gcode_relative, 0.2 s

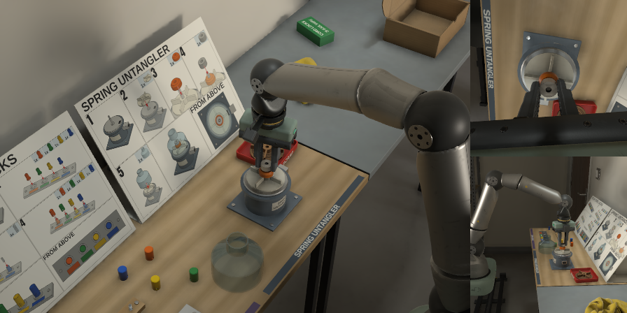R 515 -74 125, 0 0 -100, 97 24 0, 23. Camera -45 836 1125, 42 -60 -68, -82 -58 0

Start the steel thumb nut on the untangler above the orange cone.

G91 G1 X-0.2 Y-0.3 Z-0.2 A0.0 B0.0 C-23.7 S0.0
